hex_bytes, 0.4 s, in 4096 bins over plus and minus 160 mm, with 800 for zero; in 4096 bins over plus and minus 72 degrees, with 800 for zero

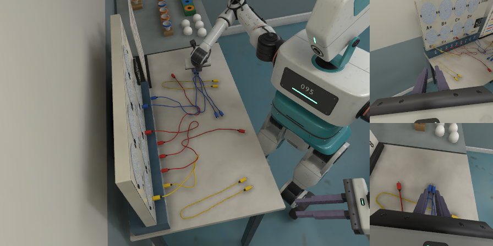R -19 1028 1108, -7 82 57, 99 0 13, 24. L 266 780 251, -85 50 14, 17 0 99, 24. Base. Camera 1087, -6 81 59, 100 8 0

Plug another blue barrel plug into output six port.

9597C19238088017F5D02800800800800800800CF8800800800
